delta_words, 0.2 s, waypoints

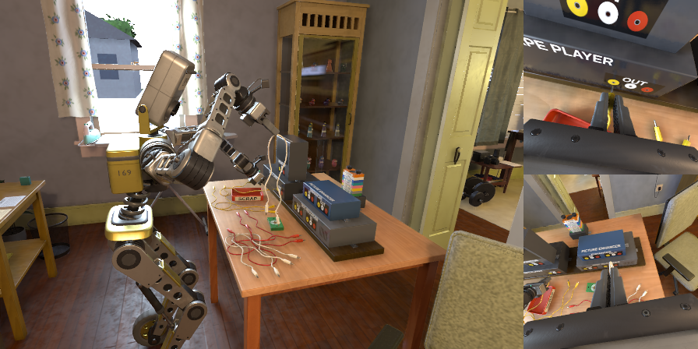R 45 181 1009, 69 67 28, 38 0 -93, 3. L 53 548 1471, 68 70 21, 30 0 -95, 10. Base. Camera 1409, 1 31 95, 100 -2 0

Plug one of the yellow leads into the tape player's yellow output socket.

R right 0 open 1 L right 1 tipaway 0 close 10 B500500500
